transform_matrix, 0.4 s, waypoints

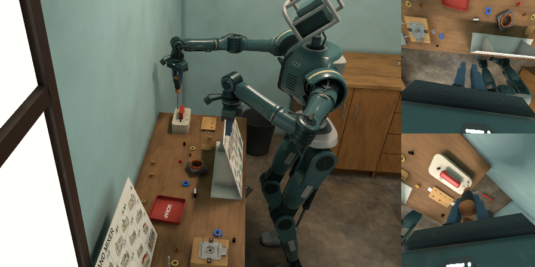R 586 -388 232, 0 -2 -100, 66 -75 1, 28. L 428 298 371, 0 0 -100, -32 -95 0, 13. Base. Camera 684 1620 1275, -9 -82 -56, -99 10 2
right matrix: 0.748 0.663 -0.003 0.586 0.663 -0.748 -0.016 -0.388 -0.013 0.010 -1.000 0.232; gripper: 0.028
left matrix: 0.949 -0.317 0.000 0.428 -0.317 -0.949 0.000 0.298 0.000 0.000 -1.000 0.371; gripper: 0.013
base: 0.000 0.000 0.000

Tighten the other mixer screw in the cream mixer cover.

right matrix: 0.501 0.865 -0.008 0.587 0.865 -0.501 -0.013 -0.389 -0.016 0.000 -1.000 0.236; gripper: 0.000
left matrix: 0.949 -0.317 -0.001 0.429 -0.317 -0.949 0.001 0.298 -0.001 0.000 -1.000 0.371
